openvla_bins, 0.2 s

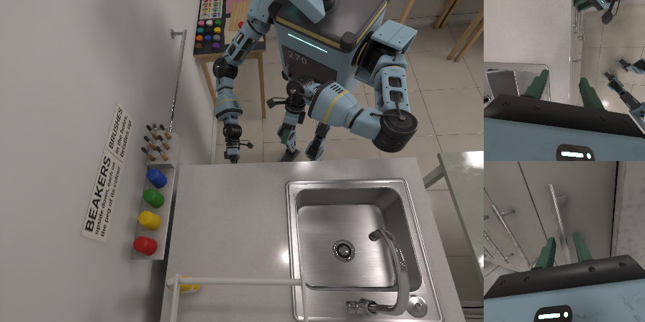R -33 65 1290, 6 100 -3, -9 -3 -100, 35. L 167 -99 1037, -12 68 72, 27 -67 69, 60. Base. Camera 1975, -11 -44 -89

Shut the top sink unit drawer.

128 126 128 128 128 128 81 128 128 128 128 128 128 140 128 128 128
